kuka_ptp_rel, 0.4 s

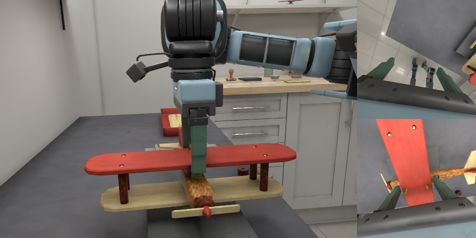R joints 132 31 -90 94 -81 95 77, 538 -141 131, 0 0 -100, -25 -97 0, 86. L joints 145 42 -90 113 -68 97 -108, 445 169 202, 0 0 -100, 0 -100 0, 110. Torso joints 325. Base. Camera 713 254 288, -35 -91 -22, -93 36 -3

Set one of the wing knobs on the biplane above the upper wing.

R: PTP_REL {A1 2.46, A2 0.77, A3 1.75, A4 0.86, A5 2.40, A6 2.79, A7 0.63}
L: PTP_REL {A1 0.03, A2 -0.04, A3 0.01, A4 0.02, A5 0.02, A6 0.00, A7 0.06}
